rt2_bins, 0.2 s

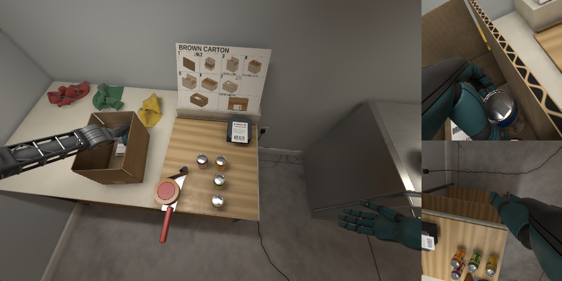R 349 -333 1128, 42 85 -31, -6 -32 -95, 30, tips 56 103 75, 27 143 97, 5 153 102, -18 145 97. L 532 443 879, -5 -19 -98, -97 -21 9, 60, tips 15 -8 125, 24 -84 126, 7 -84 126, -10 -41 58. Base. Head 10 62. Camera 223 11 1599, 46 8 -88, 17 -98 0

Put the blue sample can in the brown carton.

0 128 128 128 128 128 128 177 128 128 128 128 128 128 128 128 128 128 128 128 128 128 128 128 128 128 79 128 128 128 128 128 128 128 128 128 128 128 131 128 128 128 128 128
